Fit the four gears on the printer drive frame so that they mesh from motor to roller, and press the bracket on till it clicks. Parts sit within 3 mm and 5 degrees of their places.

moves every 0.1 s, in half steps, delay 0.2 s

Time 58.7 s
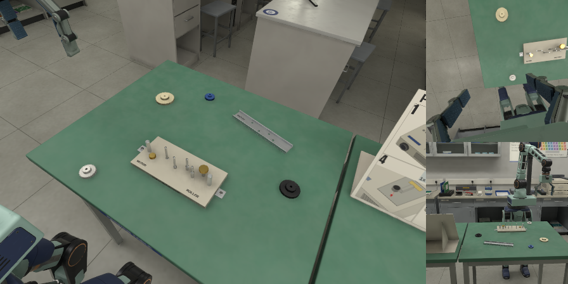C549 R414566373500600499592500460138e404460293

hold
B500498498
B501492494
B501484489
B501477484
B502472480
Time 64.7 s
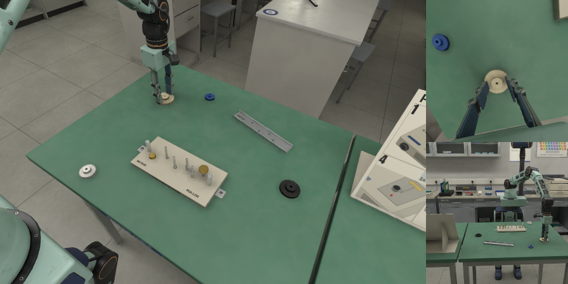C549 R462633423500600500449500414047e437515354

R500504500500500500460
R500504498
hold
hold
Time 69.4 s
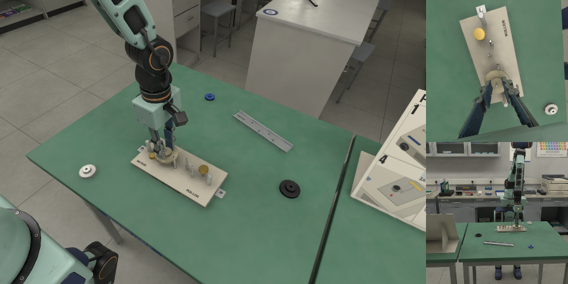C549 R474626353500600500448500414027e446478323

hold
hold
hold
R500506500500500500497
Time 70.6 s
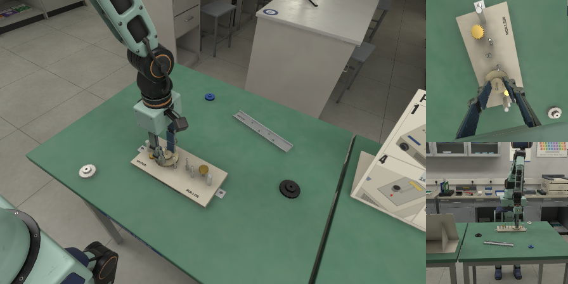C549 R474629353500600500449500414042e448480325

R500482498
R500456498
R500428500500500500504
R504418498
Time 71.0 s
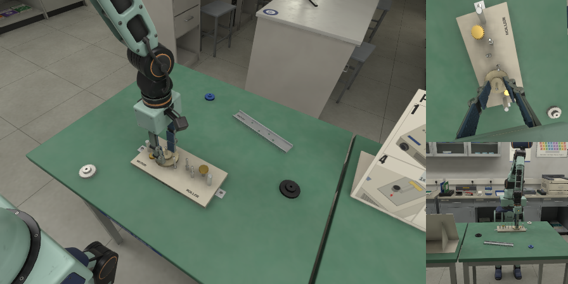C549 R474629353500600500449500414042e447479324

R523432494
R543456488500500500495
R572482483
R590500478
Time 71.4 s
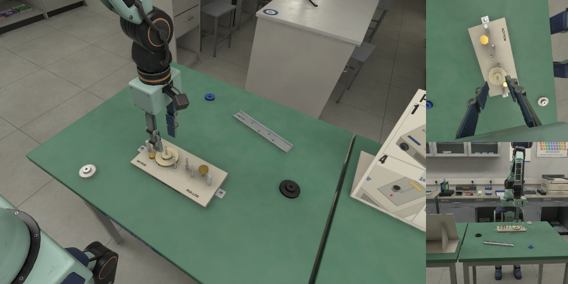C549 R476612353500600500449500414047e442471314

R601510475
R603510471
R603510471
R605512474
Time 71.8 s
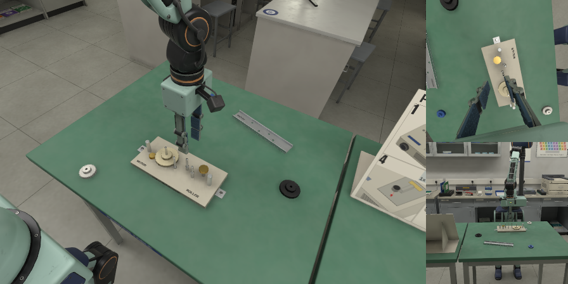C549 R494611349499600500449500414042e450473313

R603514475
R601514473
R603516473
R603518473
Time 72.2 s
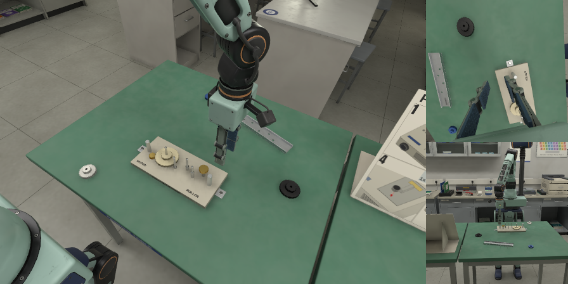C549 R516613343499600500449500414042e463479315

R601522473
R599522473
R597522475498502498500
R590520478
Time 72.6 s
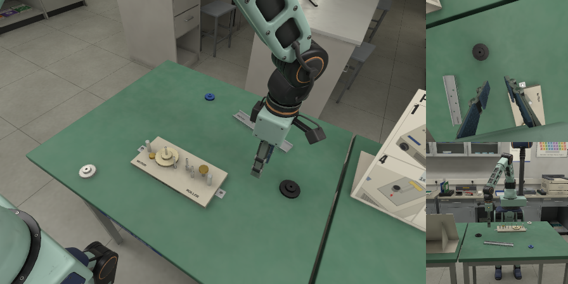C549 R539617337499600500449500414042e478489315

R568516484
R545510488
R525506494
hold
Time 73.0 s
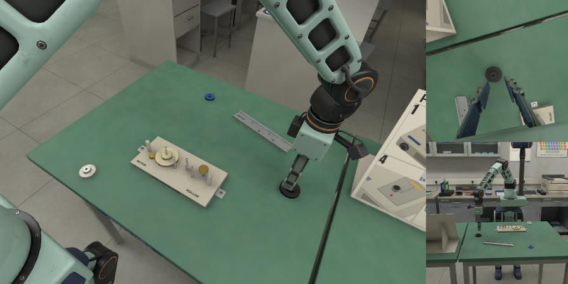C549 R557622333499600499448499415042e490500314

hold
hold
hold
R496516504
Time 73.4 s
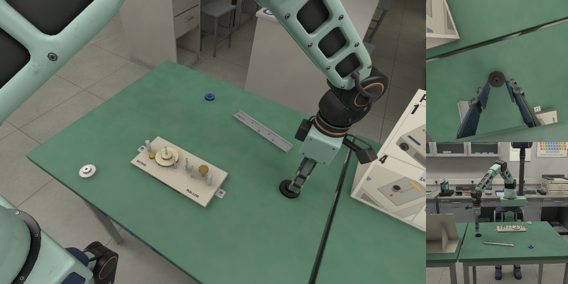C549 R560623332499600500448499415042e491501314

R493532507
R493538507
R496536504
R498532502
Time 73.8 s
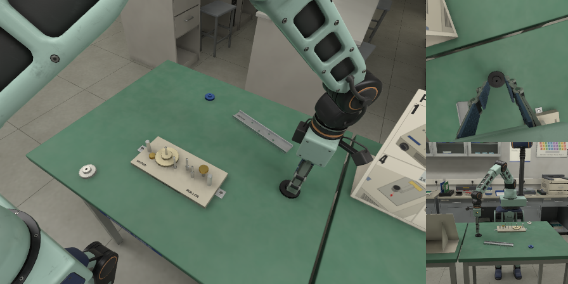C549 R560625332500600500448500415042e492503315

R500526502
R500514500
R500504500
hold
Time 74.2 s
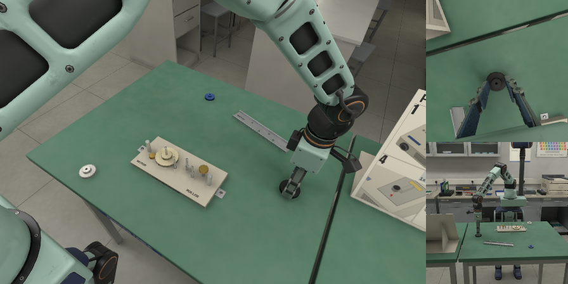C549 R559633333499600500448499415042e494507316

R500506500500500500490
R500506500500500500490
R500504500500500500490
R498506500500500500462
